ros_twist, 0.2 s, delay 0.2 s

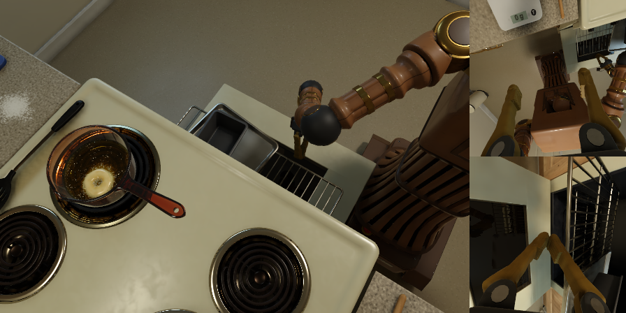R 231 -433 -14, 65 29 -70, 76 -26 60, 0. L 433 -17 609, 0 0 -100, 0 -100 0, 100. Camera 711 -333 1019, -32 -25 -92, -55 84 -3

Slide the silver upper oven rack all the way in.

right_twist: {linear: {x: 0.110, y: -0.004, z: -0.003}, angular: {x: 0.00, y: 0.00, z: 0.00}}
right_gripper: {position: 0.000}
left_twist: {linear: {x: 0.000, y: 0.000, z: 0.000}, angular: {x: 0.00, y: 0.00, z: 0.00}}
left_gripper: {position: 0.100}
